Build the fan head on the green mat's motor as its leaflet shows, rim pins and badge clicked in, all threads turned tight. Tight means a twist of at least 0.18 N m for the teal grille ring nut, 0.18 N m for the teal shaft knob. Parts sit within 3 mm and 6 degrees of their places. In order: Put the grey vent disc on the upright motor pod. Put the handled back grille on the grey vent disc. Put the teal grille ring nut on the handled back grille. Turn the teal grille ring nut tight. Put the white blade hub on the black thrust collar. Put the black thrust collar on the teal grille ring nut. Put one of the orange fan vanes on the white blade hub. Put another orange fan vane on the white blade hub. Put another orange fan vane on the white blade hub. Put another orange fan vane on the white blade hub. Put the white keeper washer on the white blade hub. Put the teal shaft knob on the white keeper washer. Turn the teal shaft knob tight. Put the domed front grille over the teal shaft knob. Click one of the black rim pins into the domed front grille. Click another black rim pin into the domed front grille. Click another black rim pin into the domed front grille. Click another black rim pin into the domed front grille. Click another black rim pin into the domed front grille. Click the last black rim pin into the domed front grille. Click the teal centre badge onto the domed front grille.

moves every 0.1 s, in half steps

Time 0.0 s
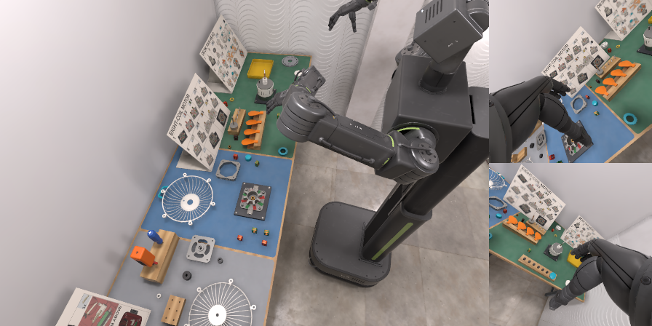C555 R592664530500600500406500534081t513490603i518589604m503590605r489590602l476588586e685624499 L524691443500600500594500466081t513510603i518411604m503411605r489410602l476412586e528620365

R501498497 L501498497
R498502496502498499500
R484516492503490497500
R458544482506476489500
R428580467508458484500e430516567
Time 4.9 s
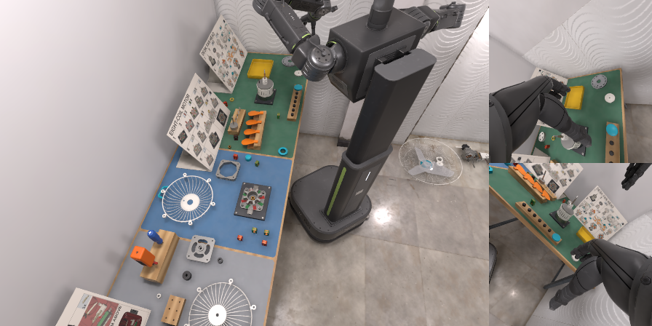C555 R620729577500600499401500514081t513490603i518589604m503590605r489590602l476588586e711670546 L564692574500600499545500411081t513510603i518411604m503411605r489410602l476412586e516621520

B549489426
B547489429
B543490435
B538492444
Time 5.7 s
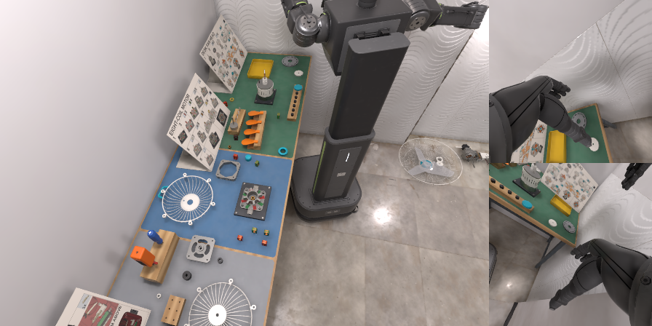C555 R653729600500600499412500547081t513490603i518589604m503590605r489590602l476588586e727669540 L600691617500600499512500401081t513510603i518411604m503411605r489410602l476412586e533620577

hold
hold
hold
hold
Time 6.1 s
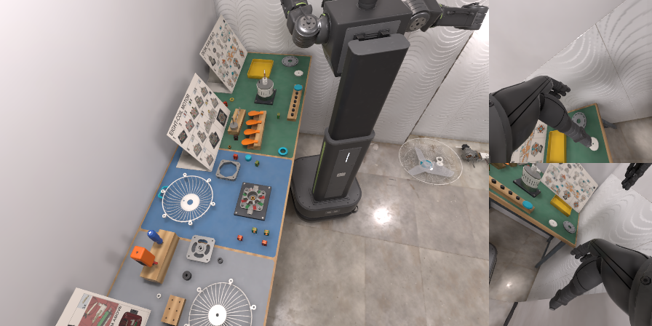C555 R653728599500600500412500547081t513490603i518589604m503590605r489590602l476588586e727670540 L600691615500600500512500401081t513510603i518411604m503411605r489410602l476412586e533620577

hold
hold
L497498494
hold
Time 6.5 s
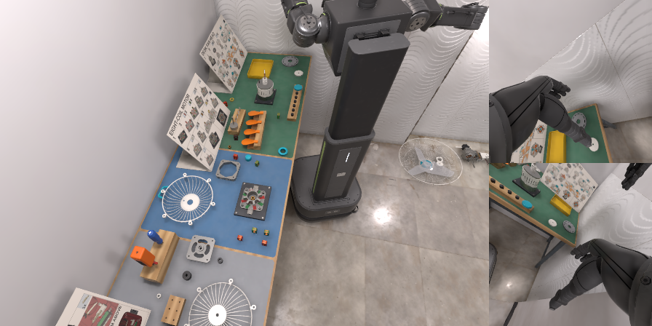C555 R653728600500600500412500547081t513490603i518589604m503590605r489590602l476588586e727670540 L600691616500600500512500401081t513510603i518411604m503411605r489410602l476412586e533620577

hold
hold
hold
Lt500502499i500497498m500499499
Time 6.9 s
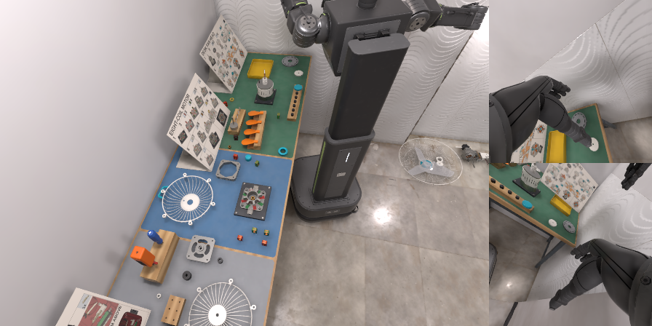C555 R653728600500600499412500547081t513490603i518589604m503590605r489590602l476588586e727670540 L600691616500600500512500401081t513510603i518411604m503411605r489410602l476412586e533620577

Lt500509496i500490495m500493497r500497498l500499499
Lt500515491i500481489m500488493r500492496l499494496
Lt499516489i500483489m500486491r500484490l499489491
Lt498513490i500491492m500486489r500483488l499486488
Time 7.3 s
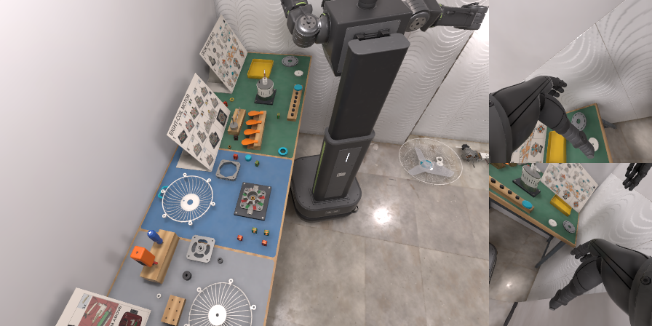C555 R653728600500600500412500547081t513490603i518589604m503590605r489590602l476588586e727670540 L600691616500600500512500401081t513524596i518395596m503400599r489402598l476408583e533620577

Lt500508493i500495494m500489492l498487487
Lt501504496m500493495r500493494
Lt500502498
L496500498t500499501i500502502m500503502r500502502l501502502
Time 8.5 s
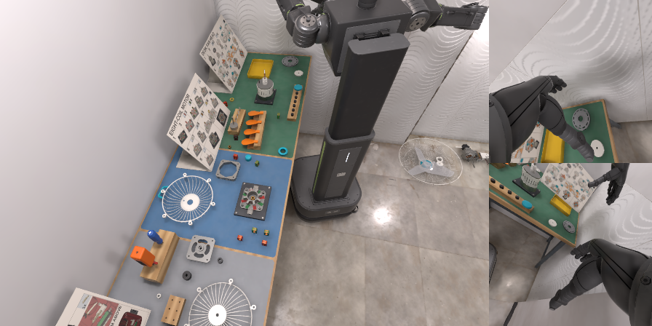C555 R653728600500600500412500547081t513490603i518589604m503590605r489590602l476588586e727670540 L587711625500600500523500403081t512522596i518400596m503398597r489396593l476402577e528632580

L432600543502484500500t501485507i500507503m500504502e485568509
L432600543504484500500t500503498i500499499m500498499e487570507
L432602543504484500500m500497499e488584505
Re498506502 L430602542504484500500e482592499
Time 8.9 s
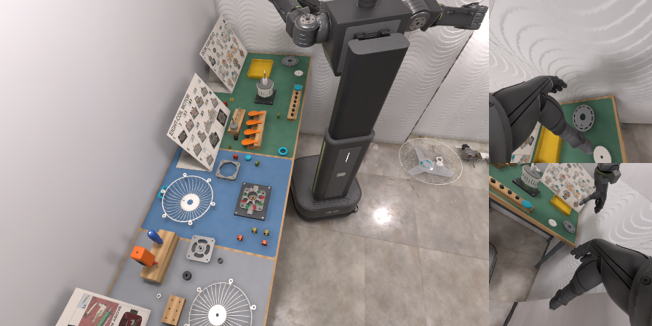C555 R653728600500600500412500547081t513490603i518589604m503590605r489590602l476588586e727670540 L576729632499600501532501405081t513521597i518399596m503397596r489396593l476401577e526644581

L430602542502484500500i500497499
L430602542502484500500
L430600542504484500500e501596492
L432600541504484500500
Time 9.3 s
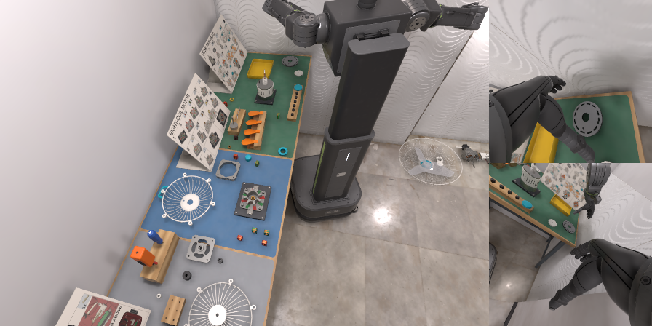C555 R653728600500600500412500547081t513490603i518589604m503590605r489590602l476588586e727670540 L566744639499600501540501408081t513525594i518396595m503396596r489396593l476401577e524659580

L441598535504486500500
L454596526504490500500
L470590518504494500500
L485584509502496500500
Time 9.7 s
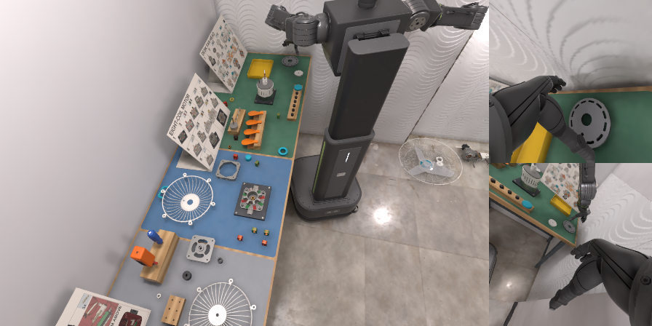C555 R653728600500600500412500547081t513490603i518589604m503590605r489590602l476588586e727670540 L556763646499600502547502412081t513525594i518396595m503396596r489396593l476401577e527674578

L494570501e535566485
L500554498e528558482
L500532498e517540485
hold
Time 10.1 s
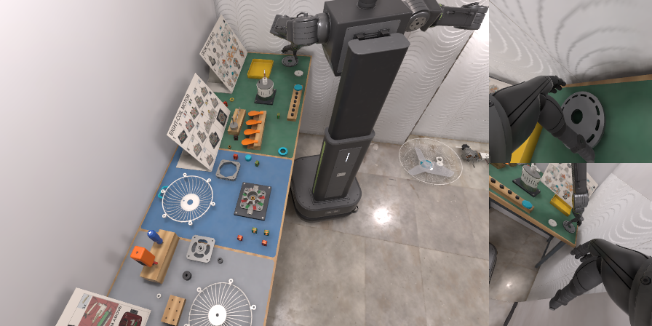C555 R653728600500600500412500547081t513490603i518589604m503590605r489590602l476588586e727670540 L555774646499600502547502412081t513525594i518396595m503396596r489396593l476400576e532683576

hold
hold
hold
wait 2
L496498496
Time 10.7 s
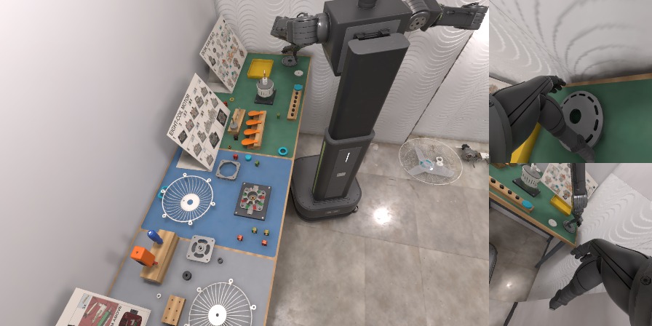C555 R653728600500600500412500547081t513490603i518589604m503590605r489590602l476588586e727670540 L555774646499600502547503412081t513525594i518396595m503396596r489396593l476400576e532684575

L496496496
hold
hold
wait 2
L498502496
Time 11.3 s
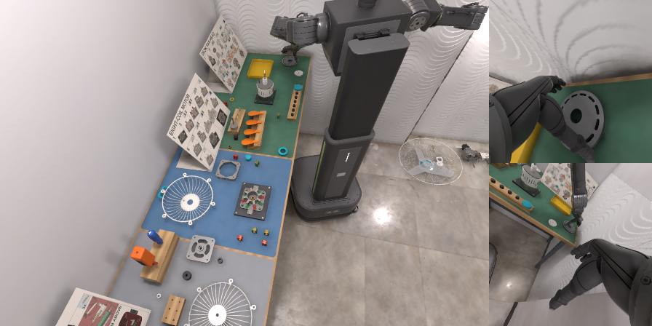C555 R653728600500600500412500547081t513490603i518589604m503590605r489590602l476588586e727670540 L555774646499600503547503412081t513525594i518396595m503396596r489396593l476400576e532684575

L497508494
L497510492
L495512492
L495510494
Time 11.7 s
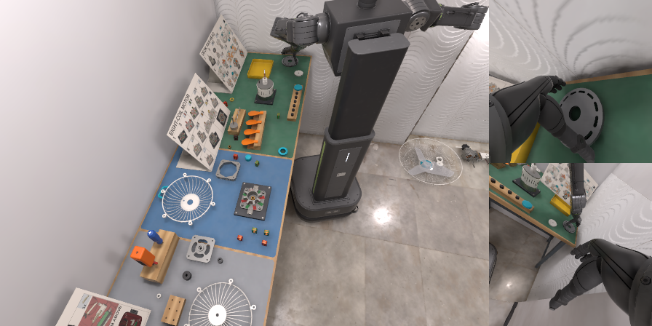C555 R653728600500600500412500547081t513490603i518589604m503590605r489590602l476588586e727670540 L555776645499600502547503412081t513525594i518396595m503396596r489396593l476400576e532685575

L495512494
L497512494
L496512496
L498512496
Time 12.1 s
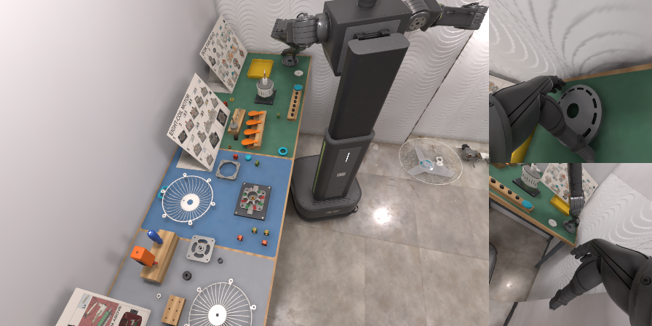C555 R653728600500600500412500547081t513490603i518589604m503590605r489590602l476588586e727670540 L554778645499600502548503412081t513525594i518396595m503396596r489396593l476400576e533687574

L498512498
L498512498
L498512498
L500512496
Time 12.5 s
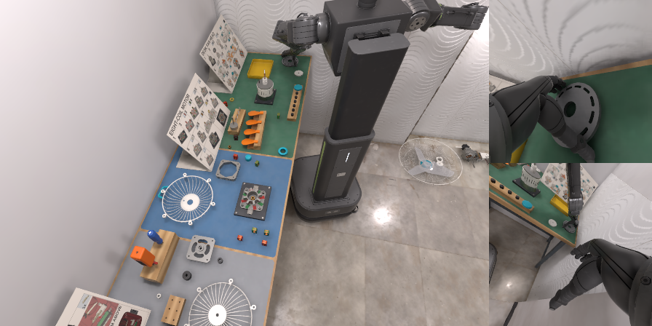C555 R653728600500600500412500547081t513490603i518589604m503590605r489590602l476588586e727670540 L554781645499600502547503412081t513525594i518396595m503396596r489396593l476400576e534688574

L498512496
L498512498
L498498498
hold
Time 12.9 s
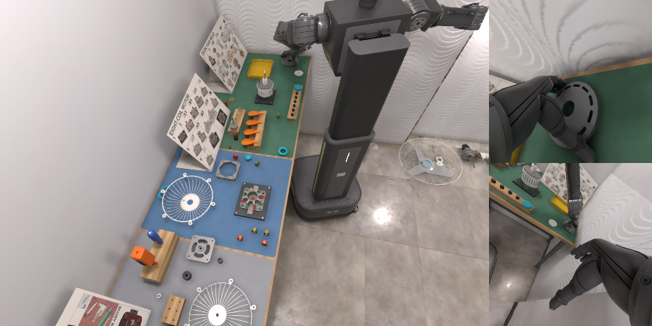C555 R653728599500600500412500547081t513490603i518589604m503590605r489590602l476588586e727670540 L554781645499600502548503412081t512526594i518396595m503396596r489396593l476400576e536689573

Lt501499501
hold
Lt501499501
hold
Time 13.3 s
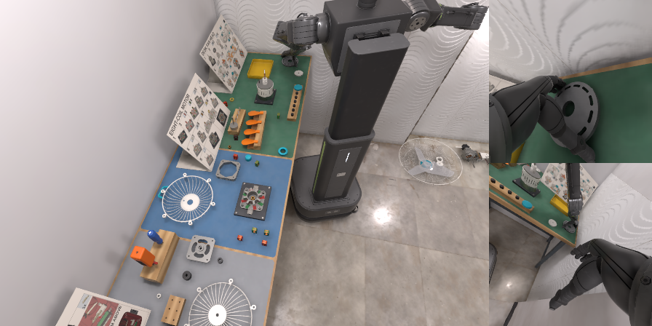C555 R653728600500600500412500547081t513490603i518589604m503590605r489590602l476588586e727670540 L554781645499600502547502412081t513525594i518396595m503396596r489396593l476400576e535689573

Lt501498501i500502501m500501501r500501501l500502502
L498500498t500495504i500506504m500505504r500505504l501505505
hold
Lt500496503i500505503m500505503r500505504l500505504
Lt500495503i500501500m500507504r500506504l500504503
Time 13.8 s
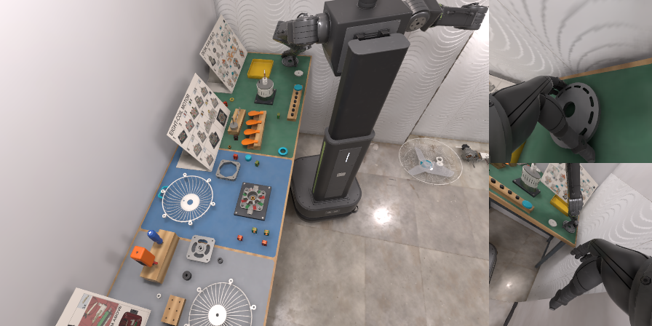C555 R653728600500600500412500547081t513490603i518589604m503590605r489590602l476588586e727670540 L554781645499600502547503412081t512525596i518401598m503397599r489400597l477405581e535689573

Li500499499r500506503l500504503
Lt500495503m500507504r500507503l500504503
Lt500493503i500498499m500509504r500507503l500504503
Lt500493503r500503501l500505503
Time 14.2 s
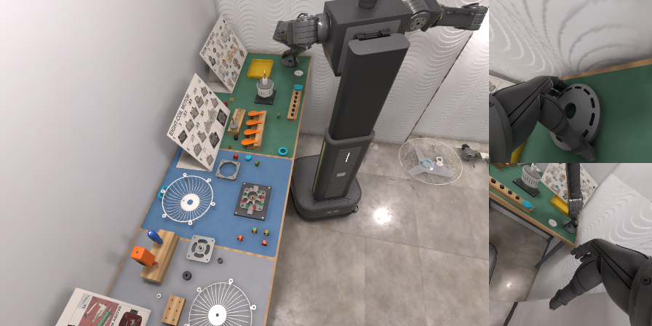C555 R653728599500600500412500547081t513490603i518589604m503590605r489590602l476588586e727670540 L554781645498600503547503412081t513523597i518400597m503398600r489406600l476410585e535689573

Lt500497501m500510504r500499500l500504503
Lt500499500
Lm500510504
Lm500511504l500504502
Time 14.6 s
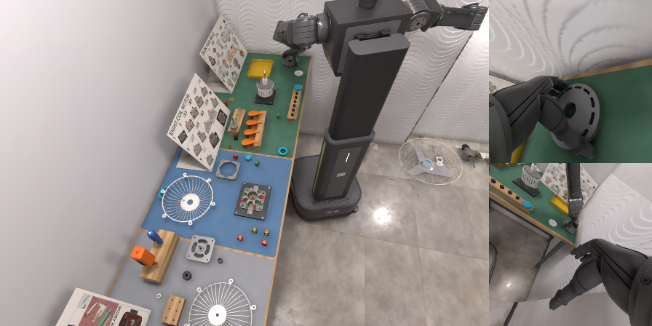C555 R653728600500600500412500547081t513490603i518589604m503590605r489590602l476588586e727670540 L554780645498600503547503412081t513522597i518400597m503399601r489405600l477415588e535689573

Ll500504502
Ll500505502
Lm500511504l500505502
Ll500505502
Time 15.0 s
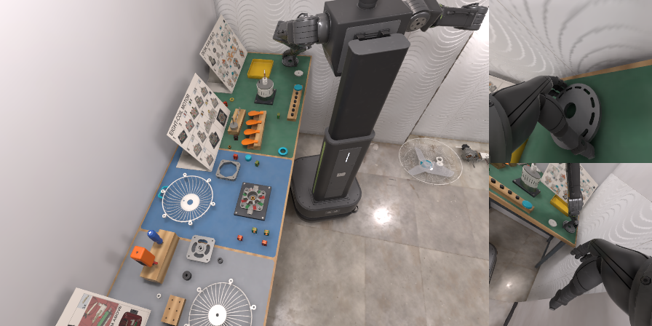C555 R653728600500600500412500547081t513490603i518589604m503590605r489590602l476588586e727670540 L554780645498600503547504412081t513522597i518400597m503400602r489405600l477423591e535689573

Ll500505501
Ll500505500
Lm500512503
Ll500504500
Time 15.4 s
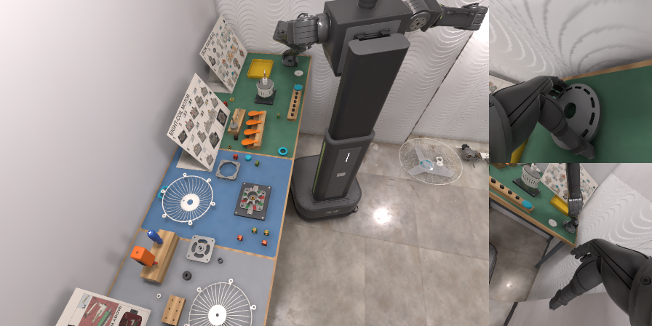C555 R653728600500600500412500547081t513490603i518589604m503590605r489590602l476588586e727670540 L554780645498600504547504412081t513522597i518400597m503400602r489405600l477430592e535689573

Ll500505500
Lm500511503l500505500
Ll500504500
Lt500497501i500501500m500507501r500503501l499477493
Lt500493503i500503501m500508501
Lt500489504i500505502m500510502r500504501
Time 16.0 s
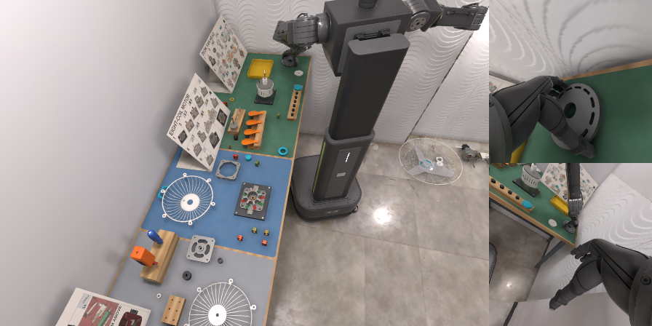C555 R653728600500600500412500547081t513490603i518589604m503590605r489590602l476588586e727670540 L554780645498600503547504412081t513521597i518401597m503400601r489405600l476417588e535689573

Lt500489505
Lt500489504
Ll500499499
Lt499489504i500502502r501502501
hold
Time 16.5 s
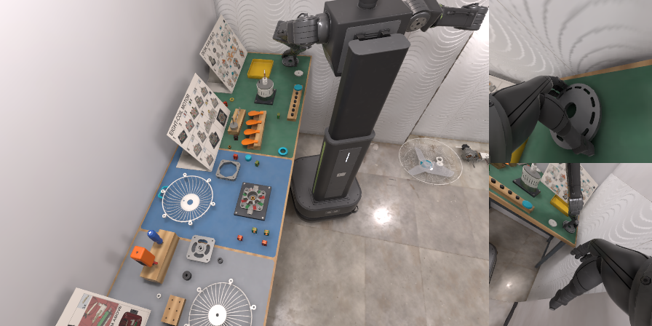C555 R653728599500600500412500547081t513490603i518589604m503590605r489590602l476588586e727670540 L554780645499600503547503412081t513520599i518403599m503401601r489405600l476410584e535689574

Li500503502m501510503r501503501l500500501
L498502496
L498486496t500488504i499504501r500504501l500502501
L498464496
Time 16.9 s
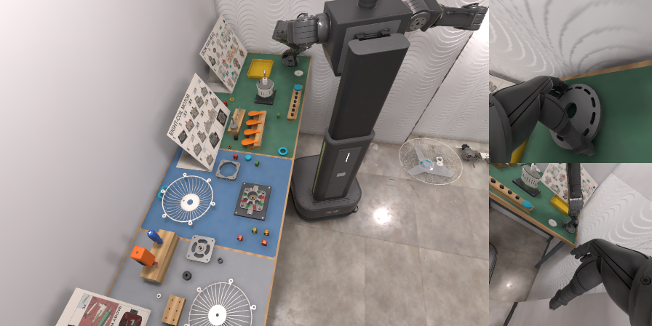C555 R653728600500600499412500547081t513490603i518589604m503590605r489590602l476588586e727670540 L554779645498600503547503412081t513519599i518404599m503404602r489406600l476413586e534688574

L498434498
L495414494500502500500e445440511
L490404479500508500500e429426506
L481406462500516500500t496490503i500504502r501504501
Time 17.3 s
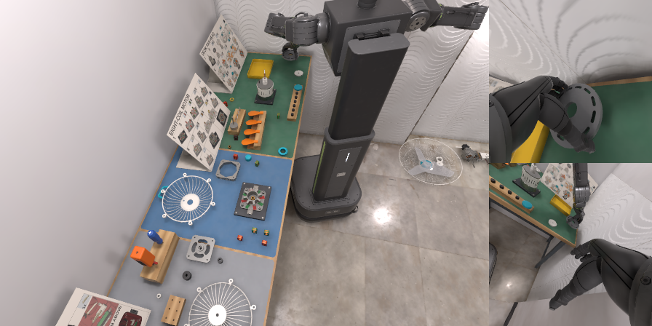C555 R653728600500600500412500547081t513490603i518589604m503590605r489590602l476588586e727670540 L553765643498600503545504411081t515517600i518403599m503403602r489406600l477414587e525679575

L467416439500528500500
L456430422498538500500
L450438407498546500500
L446442401498548500500e389438431
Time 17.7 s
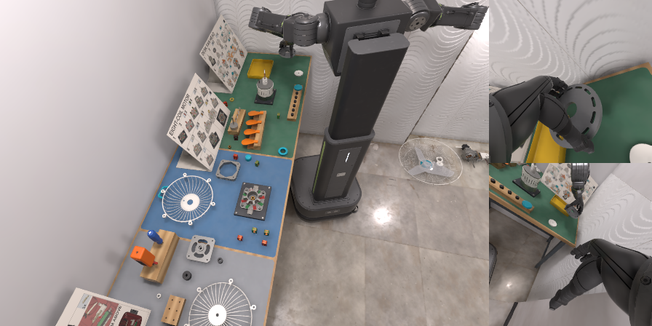C555 R653728600500600499412500547081t513490603i518589604m503590605r489590602l476588586e727670540 L546753631498600504525504403081t514517600i518403599m503403602r489405600l477414587e506668569

L446444399498548498500e396438421
L448446399498548498500e400454403
L448446399498548500500t496491503i500505502r502505502l500498499e405466388
L448444401498550500500e410472372
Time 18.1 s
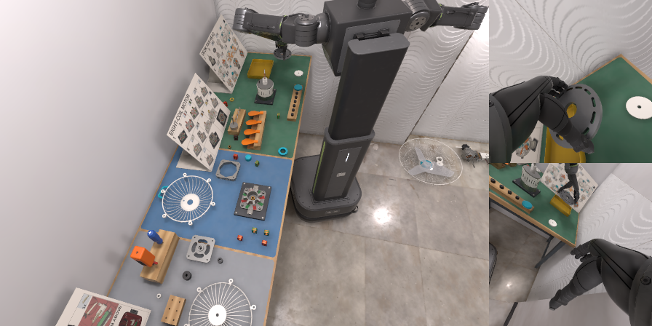C555 R653728600500600499412500547081t513490603i518589604m503590605r489590602l476588586e727670540 L538744614499600504497504400081t513518600i518403599m503403602r489405600l477413587e488660553

L446444401498550500500e421474363
L446444401498550500500t498491503i500504502r501506502e435474360
L446442403500548500500e448478353
L448444403500548498500e462484350
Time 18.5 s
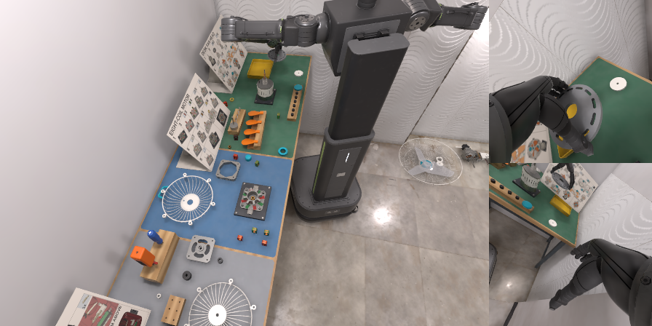C555 R652728600500600500412500547081t513490603i518589604m503590605r489590602l476588586e727670540 L528735598500600503468503405081t512519599i519404600m504403602r490406600l476412586e476655530

L450446403500548498500t500490503i499503501m499507502r500506502e476492350
L448452403500548500500
L448458403500550500500
L450466403500550500500
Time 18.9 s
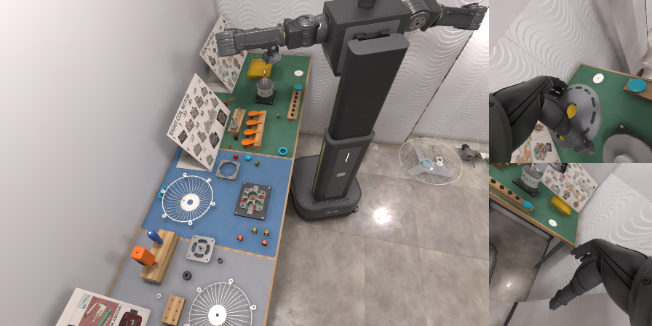C555 R652728600500600500412500547081t513490603i518589604m503590605r489590602l476588586e727670540 L519727581500600503443502418081t514518600i518403599m502403602r489406600l476412586e473654504

L452474406498548498500
L455484410498546498500
L460502422500540498500t497491502m501508502r502507502
L469520439500532498500e514510455
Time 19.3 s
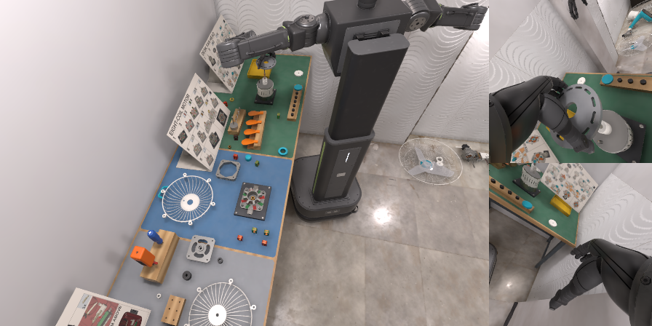C555 R652728600500600500412500547081t513490603i518589604m503590605r489590602l476588586e727670541 L512725567502600503424503435081t514518600i518403599m503403602r489406600l476412586e476654487

L479534460500520498500
L490538477
L495526490498504500500t496492502
hold
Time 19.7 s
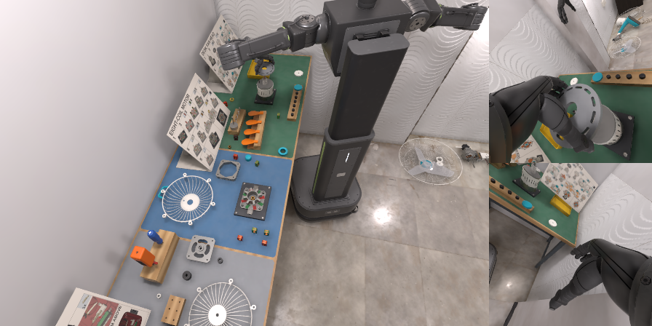C555 R652728600500600500412500547081t513490603i518589604m503590605r489590602l476588586e727670541 L510731563503600502420503440081t514517600i518403599m503403602r489406600l476412586e477655485

hold
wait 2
Lt495493502
L502500498
hold
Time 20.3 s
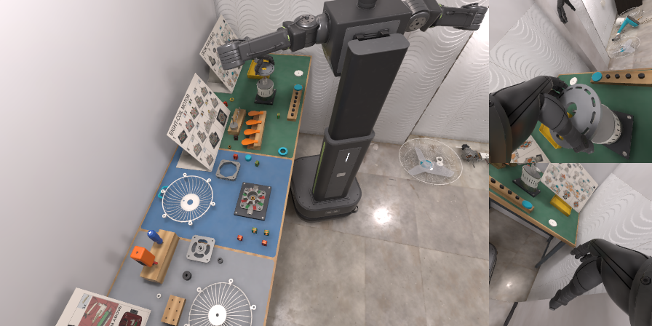C555 R652728600500600500412500547081t513490603i518589604m503590605r489590602l476588586e727670541 L510731563502600502420503440081t513518599i518403599m503403602r489406600l476412586e477655485

hold
hold
L502498500496502498500
L502498500494504496500
L502504502493504493500
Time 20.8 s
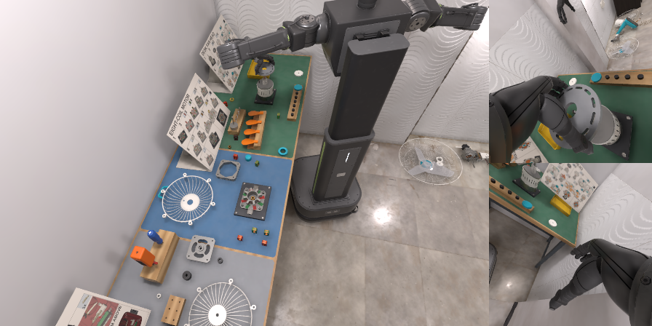C555 R652728600500600500412500547081t513490603i518589604m503590605r489590602l476588586e727670541 L510731563504600500419503441081t512518599i518403599m503403602r489406600l476412586e477655487

L500514500
L500530498
L500542498t498492503m500507502
L500550498e489492541
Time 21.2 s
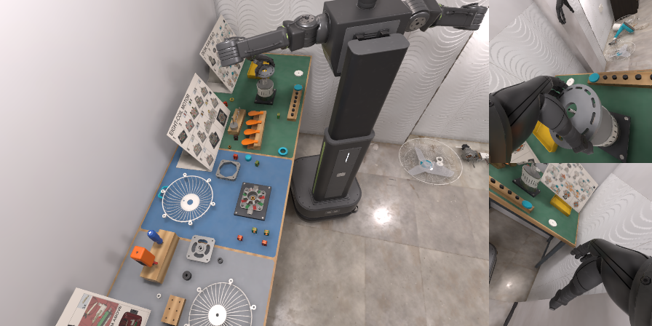C555 R652728600500600500412500547081t513490603i518589604m503590605r489590602l476588586e727670541 L510735564506600498419503442081t512518599i518403599m503403603r489406600l476412586e476655490

L500552498
L500548498
L500540498500500500500
L502524496
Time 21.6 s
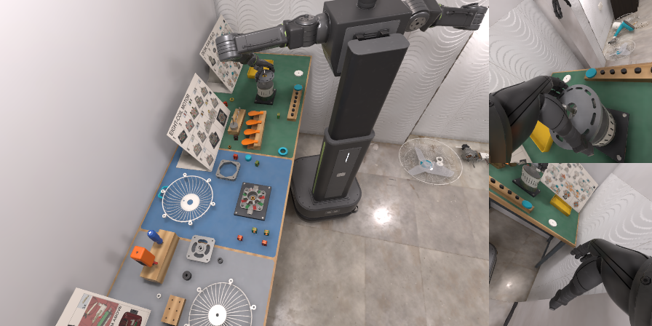C555 R652728600500600500412500547081t513490603i518589604m503590605r489590602l476588586e727670541 L510744564506600497419504442081t512519599i518404600m503404603r489406601l476412586e474655497

hold
Lt499491503m500506501r501506502
L500500498
hold
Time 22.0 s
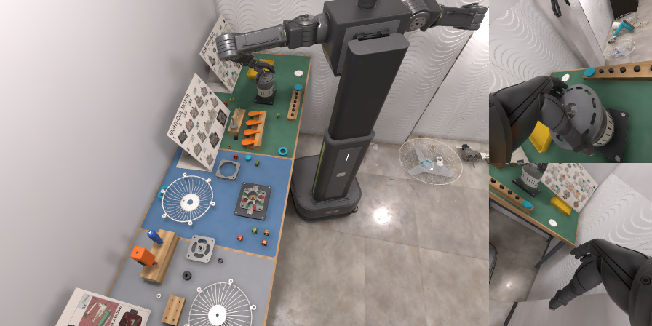C555 R652728600500600500412500547081t513490603i518589604m503590605r489590602l476588586e727670540 L510745563506600497419504442081t513519599i518404600m503404603r489406601l476412586e474655498

hold
hold
L502500498
L502504498
L500506500
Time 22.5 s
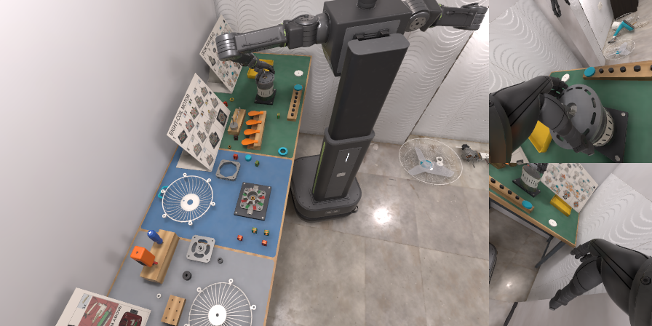C555 R652728600500600500412500547081t513490603i518589604m503590605r489590602l476588586e727670540 L510746563506600497419504442081t513519599i518404600m503403603r489406601l476412586e474655499

L500510500
L500510500
L500512498
L500512498
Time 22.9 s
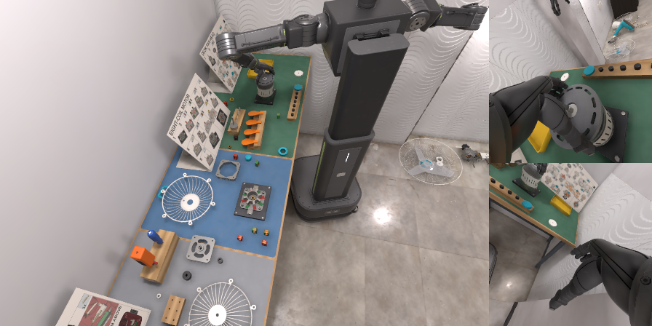C555 R652728600500600500412500547081t513490603i518589604m503590605r489590602l476588586e727670541 L510748564506600497419504442081t513519599i518404600m503404603r489406601l476412586e474655500

L500512498
L502510498
L502510498
hold
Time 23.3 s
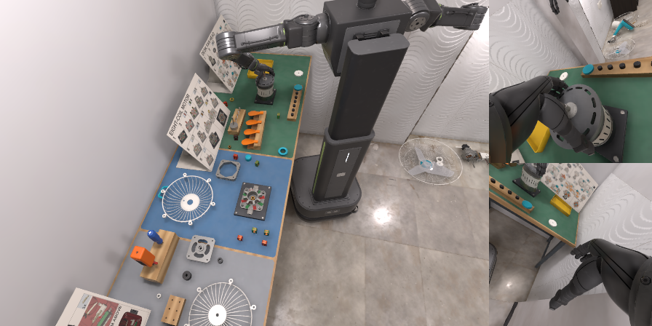C555 R652728600500600500412500547081t513490603i518589604m503590605r489590602l476588586e727670540 L510750564506600497419504442081t513519599i518404600m503404603r489406601l476412586e474656502

L500504498
hold
hold
hold
L500500500494500498500
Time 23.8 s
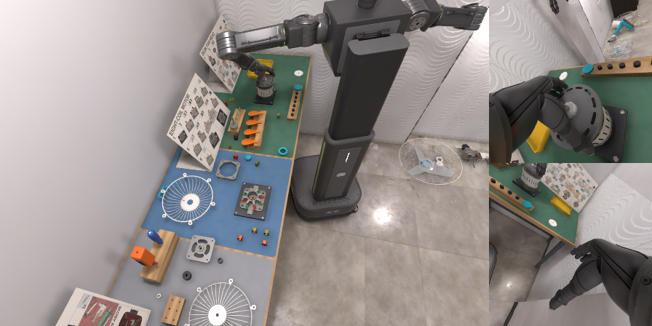C555 R652728600500600500412500547081t513490603i518589604m503590605r489590602l476588586e727670540 L510750564506600497419503442081t513519599i518404600m503404603r489406601l476412586e474656503

L498500500489500493500
L498500502481502486500
L498500504475502482500
L496502504472502480500
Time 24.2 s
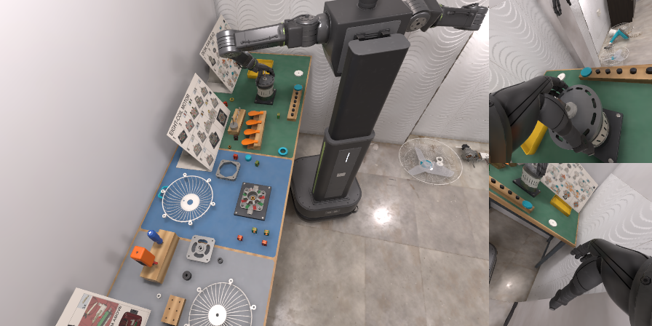C555 R653728599500600500412500547081t513490603i518589604m503590605r489590602l476588586e727670541 L510750564513598487419503442081t513519599i518404600m503404603r489407601l476412586e473656506

L498504504474500480500
L498506502479500484500
L500506500487500489500e502510522
L500508498493500493500
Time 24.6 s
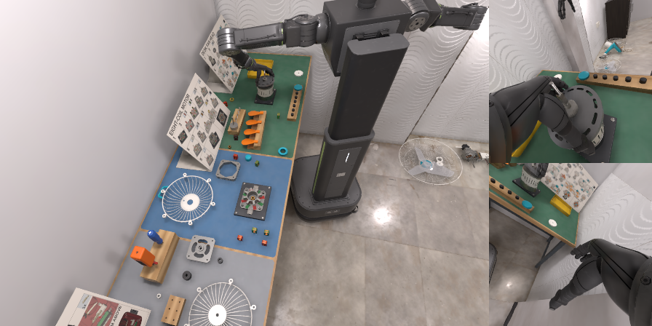C555 R652728600500600500412500547081t513490603i518589604m503590605r489590602l476588586e727670541 L510751564521595475419503442081t514519599i518404600m503404603r489406601l476412586e474658512

L500512498494500496500
L500514500
L500516500496500498500e503512510
L502514500496500498500t497490503i500502501r501507502
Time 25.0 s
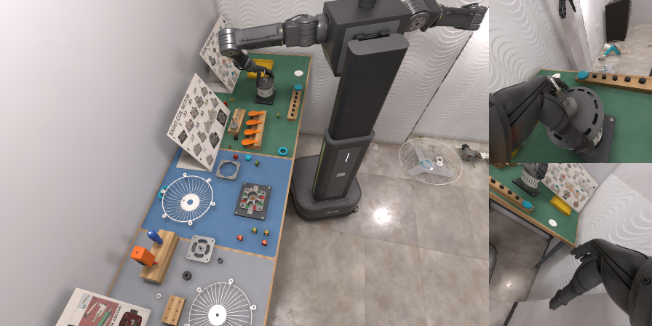C555 R652728600500600500412500547081t513490603i518589604m503590605r489590602l476588586e727670541 L510754564523593473419503442081t514519599i518405600m503404603r489406601l476412586e474659515

L502512498496500498500
hold
hold
Lt495490503i500501500m501506502
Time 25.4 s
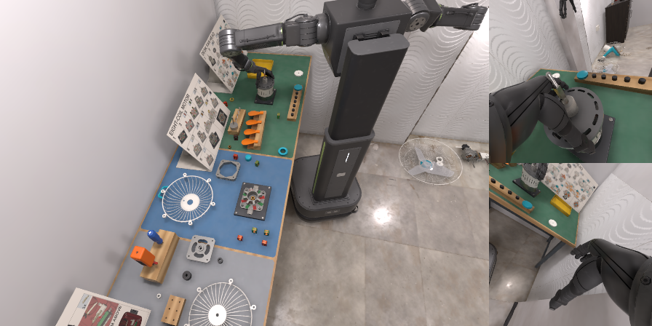C555 R652728600500600500412500547081t513490603i518589604m503590605r489590602l476588586e727670541 L510754564524593472419504442081t514518599i518405600m503403602r489406601l476412586e474661516

hold
hold
L500498498500500500500
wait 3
L500498498500500500500
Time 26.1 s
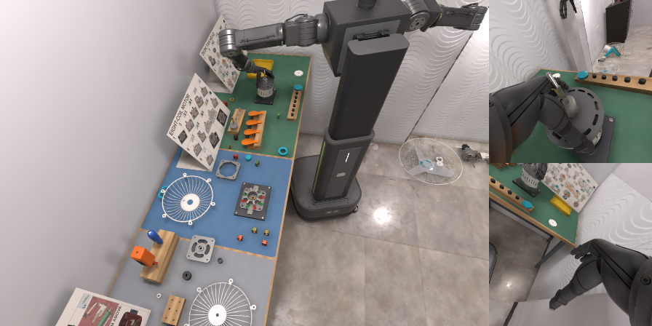C555 R652728600500600500412500547081t513490603i518589604m503590605r489590602l476588586e727670541 L510754564525593472419504441081t514518599i518405600m504403603r489406601l476412586e474661515

hold
hold
hold
L502500498t497494502i500499500m500505501r501505502
L502502500t499498500i500499500m500501500r500501501
